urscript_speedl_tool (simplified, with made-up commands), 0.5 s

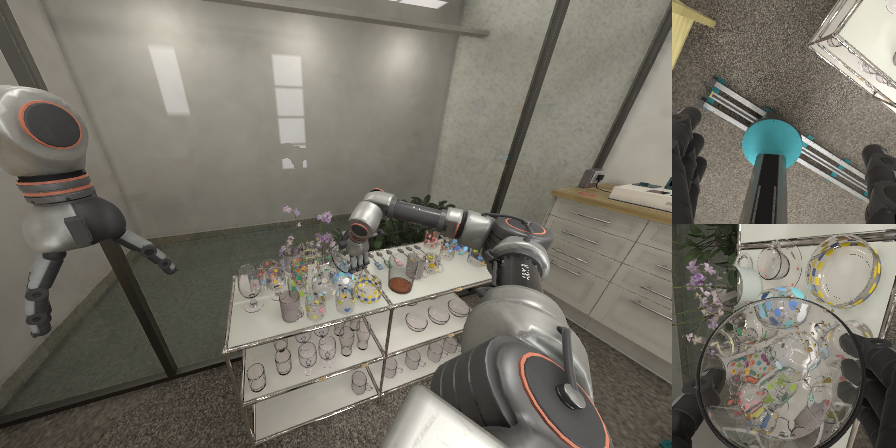R 49 435 678, -12 82 56, 42 55 -72, 95, tips 0 -58 145, 23 53 146, 0 54 146, -23 53 147. L -350 239 277, 0 100 0, 66 0 75, 126, tips 0 76 145, 23 -74 147, 0 -74 147, -23 -74 147. Base. Camera 1357, 0 42 91, 100 0 0

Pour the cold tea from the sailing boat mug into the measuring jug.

right: speedl(in_tool([-0.199, 0.006, -0.028, -0.17, 0.43, -0.50]), a=5)
right: rq_move(94)
right: set_thumb([0.000, 0.000, 0.000])
right: set_index([0.000, 0.000, 0.000])
right: set_middle([0.000, 0.000, 0.000])
right: set_ring([0.000, 0.000, 0.000])
left: speedl(in_tool([0.000, 0.000, 0.000, 0.00, 0.00, 0.00]), a=5)
left: rq_move(0)
left: set_thumb([0.000, 0.000, 0.000])
left: set_index([0.000, 0.000, 0.000])
left: set_middle([0.000, 0.000, 0.000])
left: set_ring([0.000, 0.000, 0.000])
set_base([0.000, 0.000, 0.000])
